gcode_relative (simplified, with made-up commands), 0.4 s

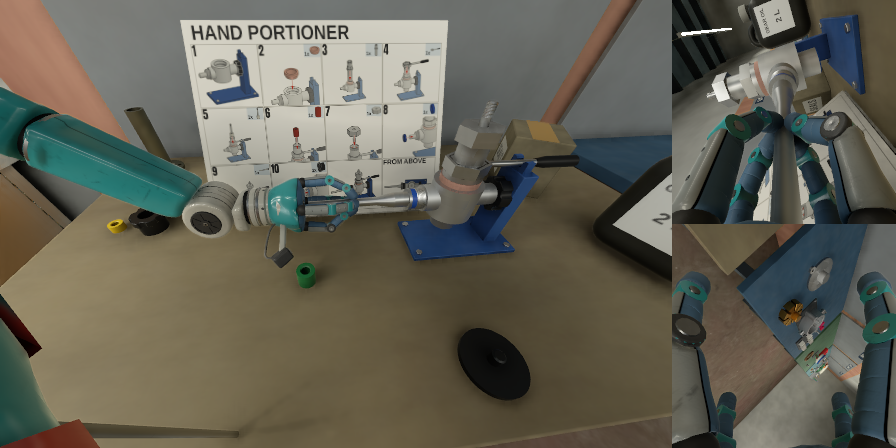R 429 -426 1233, 72 -27 -64, 47 -48 74, 126, tips 0 -73 123, 72 0 123, 0 72 123, -72 0 123. L 409 166 1005, 56 -83 0, -37 -25 -89, 6, tips 0 10 122, 10 0 123, 0 -10 122, -10 0 123. Base. Head 30 43. Camera 145 43 1229, 64 36 -68, 50 -87 0

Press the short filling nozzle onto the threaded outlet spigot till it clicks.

T1 G91 G1 X-0.3 Y0.0 Z0.1
T2 G91 G1 X-0.8 Y1.3 Z0.3 A0.0 B0.0 C0.0 S0.0
